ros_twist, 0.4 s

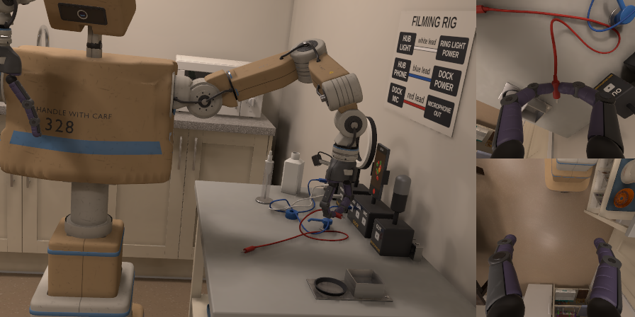R 392 -120 297, 0 0 -100, 0 100 0, 126, tips 0 -74 146, 0 74 147. L 253 603 100, 0 0 -100, -62 78 0, 4, tips 0 11 129, 0 -10 129. Base. Camera 1356 180 533, -95 15 -26, 13 99 11

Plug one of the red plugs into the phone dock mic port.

right_twist: {linear: {x: 0.000, y: 0.000, z: 0.000}, angular: {x: 0.00, y: 0.00, z: 0.00}}
right_gripper: {position: 0.126}
right_thumb: {thumb_x: 0.000, thumb_y: 0.000, thumb_z: 0.000}
right_index: {index_x: 0.000, index_y: 0.000, index_z: 0.000}
left_twist: {linear: {x: -0.065, y: 0.072, z: -0.020}, angular: {x: -0.01, y: 0.02, z: 0.87}}
left_gripper: {position: 0.000}
left_thumb: {thumb_x: 0.000, thumb_y: 0.000, thumb_z: 0.000}
left_index: {index_x: 0.000, index_y: 0.000, index_z: 0.000}
cmd_vel: {linear: {x: 0.000, y: 0.000}, angular: {z: 0.000}}
